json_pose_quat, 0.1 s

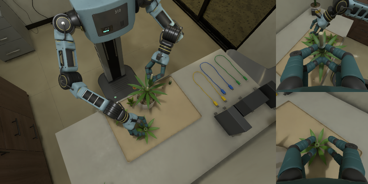R 667 -122 107, 54 43 -73, 64 -77 2, 30, tips 19 -23 131, 19 23 131, -19 23 131, -19 -23 131. L 494 33 272, 39 -63 -67, -85 -52 0, 12, tips 19 13 129, 19 -15 131, -19 -5 127, -19 5 127. Base. Camera 777 -221 908, -36 22 -91, 50 87 1
{"right": {"position": [0.667, -0.122, 0.107], "rotation": [0.119, -0.873, -0.319, -0.350], "gripper": 0.030, "thumb": [0.019, -0.023, 0.131], "index": [0.019, 0.023, 0.131], "middle": [-0.019, 0.023, 0.131], "ring": [-0.019, -0.023, 0.131]}, "left": {"position": [0.494, 0.033, 0.272], "rotation": [0.198, 0.798, -0.446, 0.352], "gripper": 0.012, "thumb": [0.019, 0.013, 0.129], "index": [0.019, -0.015, 0.131], "middle": [-0.019, -0.005, 0.127], "ring": [-0.019, 0.005, 0.127]}, "base": [0.000, 0.000, 0.000]}

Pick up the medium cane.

{"right": {"position": [0.673, -0.094, 0.073], "rotation": [0.128, -0.872, -0.331, -0.339], "ring": [-0.019, -0.024, 0.131]}, "left": {"position": [0.498, 0.016, 0.260], "rotation": [0.200, 0.797, -0.446, 0.356], "gripper": 0.000, "thumb": [0.019, -0.017, 0.109], "index": [0.019, 0.032, 0.092], "middle": [-0.019, 0.030, 0.096], "ring": [-0.019, -0.030, 0.096]}}
